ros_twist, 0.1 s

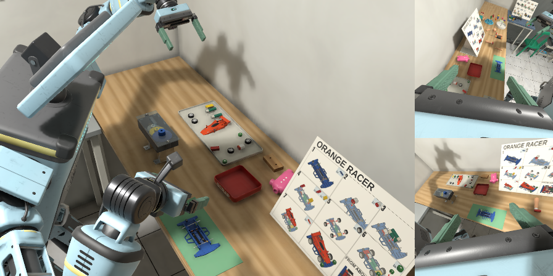R 434 -228 374, 35 71 -61, 85 -51 -10, 110. L 418 352 455, 45 -68 -57, -83 -56 2, 110. Base. Camera 517 -883 1039, -3 78 -62, 100 2 -2

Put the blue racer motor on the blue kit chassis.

right_twist: {linear: {x: 0.000, y: 0.000, z: 0.000}, angular: {x: 0.00, y: 0.00, z: 0.00}}
right_gripper: {position: 0.110}
left_twist: {linear: {x: 0.028, y: 0.017, z: -0.065}, angular: {x: -0.07, y: 0.06, z: 0.12}}
left_gripper: {position: 0.110}
cmd_vel: {linear: {x: 0.000, y: 0.000}, angular: {z: 0.00}}
